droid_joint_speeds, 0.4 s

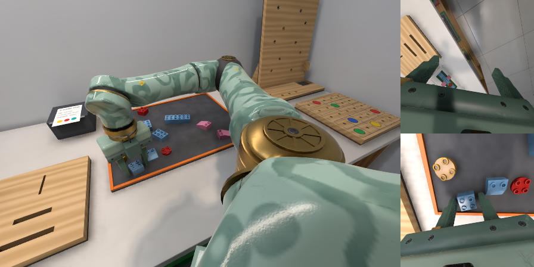R joints 110 73 -87 127 -126 111 49, 467 -318 23, 1 -1 -100, -53 -85 0, 45. L joints 151 29 -100 98 163 -116 106, 511 110 236, 1 0 -100, 0 100 0, 110. Torso joints 112. Base. Head -73 39. Camera 207 -82 389, 23 -74 -64, -96 -29 0

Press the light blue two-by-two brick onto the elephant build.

[0.00, 0.00, 0.00, -0.01, 0.00, 0.00, -0.01, 0.95, 0.00, 0.00, 0.00, 0.00, 0.00, 0.00, 0.00, 0.00, 0.000, 0.000, 0.000, 0.000, 0.00, 0.00]
